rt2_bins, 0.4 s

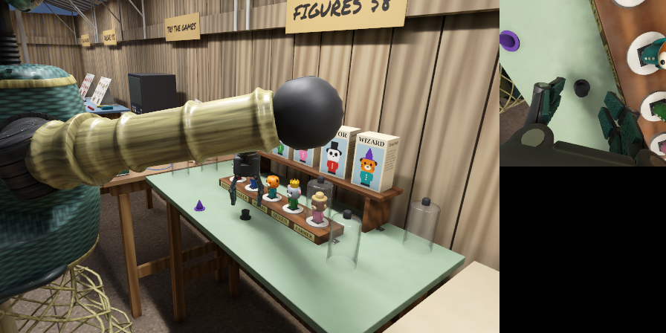R 610 -132 69, 0 -1 -100, 81 -59 0, 70. Base. Camera 94 -955 505, 51 80 -32, 85 -53 2

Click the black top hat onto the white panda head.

0 126 127 123 128 128 128 96 128 128 128
